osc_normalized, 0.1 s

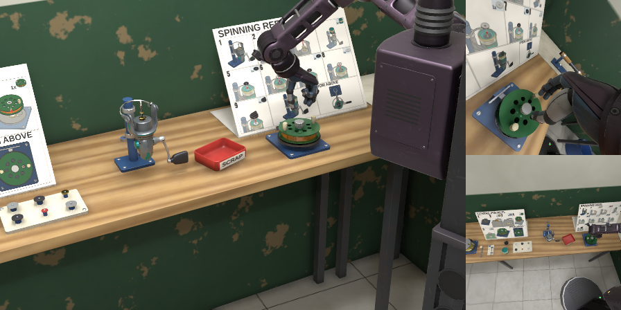R 505 -228 881, 0 1 -100, -27 -96 0, 32, tips 12 17 105, 20 61 105, 5 62 105, -8 34 56, -18 33 50. Base. Camera -490 1082 1620, 60 -64 -48, -73 -68 -2

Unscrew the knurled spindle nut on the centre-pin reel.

[-0.002, 0.001, -0.065, -0.008, -0.003, 0.000, 0.21, 0.000, 0.000, 0.000, 0.000, 0.000, 0.000, 0.000, 0.000, 0.000, 0.000, 0.000, 0.000, 0.000, 0.000, 0.000, 0.000, 0.000, 0.000]
